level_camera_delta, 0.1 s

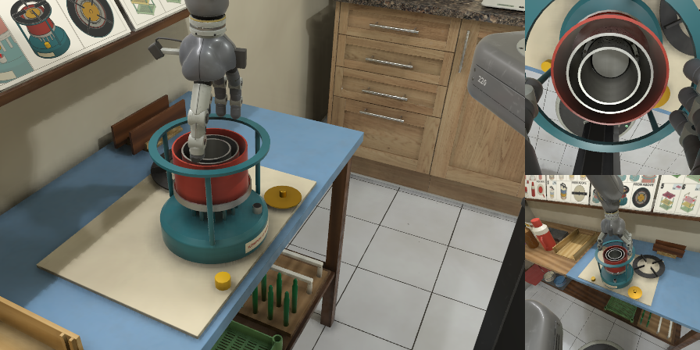R -97 464 858, -4 100 0, 18 0 98, 142, tips 0 -85 177, 30 77 179, 0 80 178, -30 77 178. Base. Camera 716, 0 56 83, 100 0 0

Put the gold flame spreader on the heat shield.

R499499500500500500499t500501499i500502499m500499500r500504500 B500500500
